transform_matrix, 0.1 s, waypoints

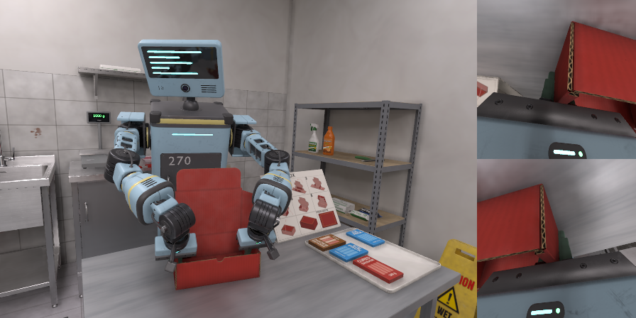R 508 -100 28, -48 -1 -88, 0 -100 0, 9. L 503 140 29, -51 0 -86, 1 -100 -1, 9. Base. Camera 1286 -147 480, -94 29 -16, 29 96 3
right matrix: 0.876 0.005 -0.482 0.508 0.002 -1.000 -0.005 -0.100 -0.482 0.003 -0.876 0.028; gripper: 0.009
left matrix: 0.861 0.011 -0.509 0.503 0.014 -1.000 0.003 0.140 -0.509 -0.010 -0.861 0.029; gripper: 0.009
base: 0.000 0.000 0.000

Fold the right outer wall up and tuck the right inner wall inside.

right matrix: 0.869 0.003 -0.494 0.508 0.002 -1.000 -0.002 -0.100 -0.494 0.001 -0.869 0.027; gripper: 0.006
left matrix: 0.858 0.010 -0.513 0.503 0.015 -1.000 0.005 0.140 -0.513 -0.012 -0.858 0.028; gripper: 0.005
